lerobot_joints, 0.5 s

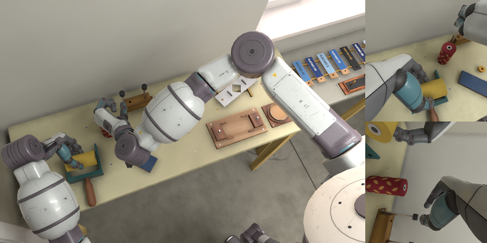R joints 120 5 -118 95 28 -91 54, 798 89 176, 52 -70 -49, 84 54 12, 9, tips 21 37 153, 23 79 154, 8 55 93. L joints 67 35 -22 79 67 -102 8, 748 305 95, -54 -22 -81, -82 36 44, 45, tips 22 -25 153, 30 -89 155, 5 -91 155. Torso joints 485. Base. Camera 312 326 1237, 24 -32 -91, -66 -74 8
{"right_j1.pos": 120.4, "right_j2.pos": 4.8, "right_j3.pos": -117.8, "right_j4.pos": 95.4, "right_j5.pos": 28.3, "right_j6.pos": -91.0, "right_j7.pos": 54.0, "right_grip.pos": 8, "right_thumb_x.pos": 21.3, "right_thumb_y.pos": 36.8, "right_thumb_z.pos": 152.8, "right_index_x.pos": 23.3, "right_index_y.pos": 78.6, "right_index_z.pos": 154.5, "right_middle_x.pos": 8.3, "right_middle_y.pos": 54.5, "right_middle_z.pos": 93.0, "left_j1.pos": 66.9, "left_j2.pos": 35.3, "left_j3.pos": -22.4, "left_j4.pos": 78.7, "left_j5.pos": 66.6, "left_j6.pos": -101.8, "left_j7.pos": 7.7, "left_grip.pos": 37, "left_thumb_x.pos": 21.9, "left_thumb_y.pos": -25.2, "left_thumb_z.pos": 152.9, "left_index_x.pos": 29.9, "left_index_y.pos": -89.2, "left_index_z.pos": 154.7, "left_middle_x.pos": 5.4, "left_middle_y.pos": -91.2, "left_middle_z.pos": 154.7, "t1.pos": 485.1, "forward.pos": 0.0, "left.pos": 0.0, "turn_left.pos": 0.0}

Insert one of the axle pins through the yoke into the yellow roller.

{"right_j1.pos": 118.2, "right_j2.pos": 6.0, "right_j3.pos": -117.7, "right_j4.pos": 94.4, "right_j5.pos": 25.8, "right_j6.pos": -90.1, "right_j7.pos": 53.5, "right_grip.pos": 8, "right_thumb_x.pos": 21.1, "right_thumb_y.pos": 36.6, "right_thumb_z.pos": 152.8, "right_index_x.pos": 23.1, "right_index_y.pos": 78.9, "right_index_z.pos": 154.4, "right_middle_x.pos": 8.2, "right_middle_y.pos": 54.3, "right_middle_z.pos": 92.6, "left_j1.pos": 66.9, "left_j2.pos": 35.3, "left_j3.pos": -22.5, "left_j4.pos": 78.8, "left_j5.pos": 66.4, "left_j6.pos": -101.8, "left_j7.pos": 7.7, "left_grip.pos": 25, "left_thumb_x.pos": 22.5, "left_thumb_y.pos": -39.0, "left_thumb_z.pos": 150.5, "left_index_x.pos": 29.9, "left_index_y.pos": -80.2, "left_index_z.pos": 152.7, "left_middle_x.pos": 6.5, "left_middle_y.pos": -84.2, "left_middle_z.pos": 152.7, "t1.pos": 484.9, "forward.pos": 0.0, "left.pos": 0.0, "turn_left.pos": 0.0}
